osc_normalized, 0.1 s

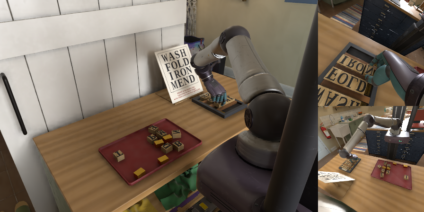R 511 -387 42, 7 -23 -97, -100 4 -8, 18, tips 15 24 124, 16 70 125, 6 45 63, -10 43 56, -22 42 51. Base. Camera -162 502 636, 70 -52 -49, -62 -79 -3

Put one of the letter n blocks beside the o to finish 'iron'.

[0.008, 0.001, -0.014, 0.013, 0.056, -0.001, 0.94, 0.000, 0.000, 0.000, 0.000, 0.000, 0.000, 0.000, 0.000, 0.000, 0.000, 0.000, 0.000, 0.000, 0.000, 0.000, 0.000, 0.000, 0.000]
